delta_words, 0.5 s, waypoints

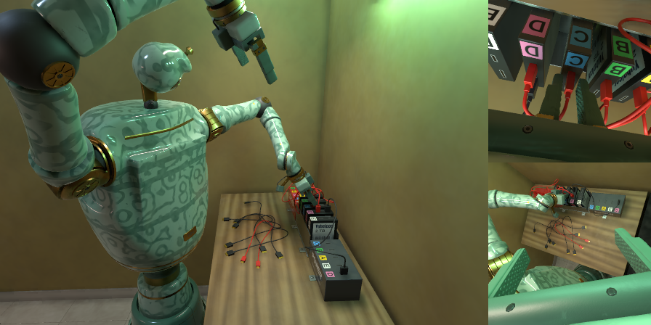R 26 9 627, 39 78 49, 46 29 -84, 110. L 268 526 981, 54 84 0, -1 0 100, 19. Base. Camera 700, -1 34 94, 100 2 0

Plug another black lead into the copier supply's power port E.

R right 0 L left 18 up 32 tipaway 0 B500500500
